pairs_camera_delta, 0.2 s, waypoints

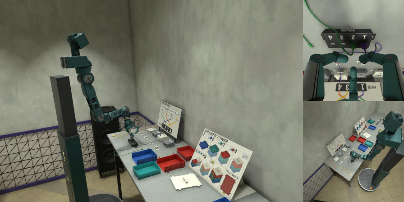R -163 317 1951, 38 86 34, 9 -40 91, 29, tips 0 -23 137, 20 12 137, -19 11 136. Base. Camera 825, -6 -97 -23

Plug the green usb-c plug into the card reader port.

position x=+0 y=+0 z=+0 grip=+1 thumb thumb_x=+0 thumb_y=-1 thumb_z=+0 index index_x=+0 index_y=+0 index_z=+0 middle middle_x=+0 middle_y=+0 middle_z=+0 | base forward=+0 left=+0 turn_left=+0.0
